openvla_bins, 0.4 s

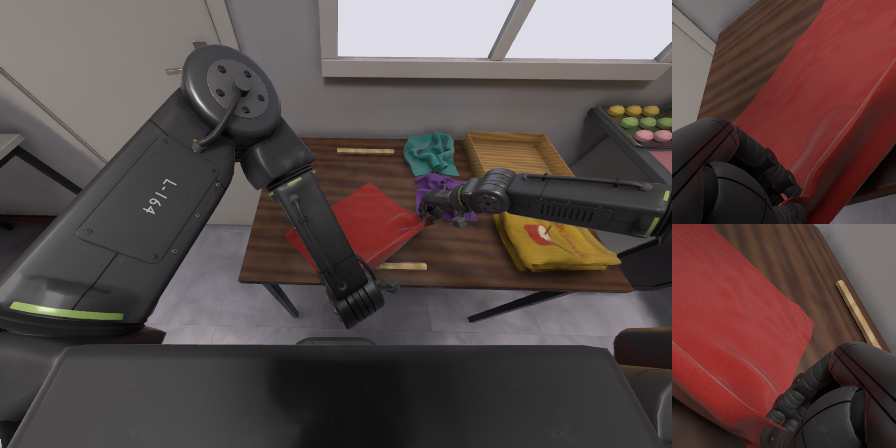R 255 -16 630, 5 59 81, -61 -63 49, 0, tips 14 34 103, 17 46 105, 4 44 104, -10 41 103, -23 43 92. L 11 138 536, 3 59 81, 36 75 -56, 0, tips 13 -35 103, 18 -46 105, 3 -46 105, -11 -41 103, -23 -42 92. Base. Head 0 58. Camera 1362, 0 -53 -85

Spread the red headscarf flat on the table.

128 128 128 128 128 128 0 128 128 128 128 128 128 128 128 128 128 128 128 128 128 128 128 128 128 128 128 128 0 128 128 128 128 128 128 128 128 128 128 128 128 128 128 128 128 128 128 128 128
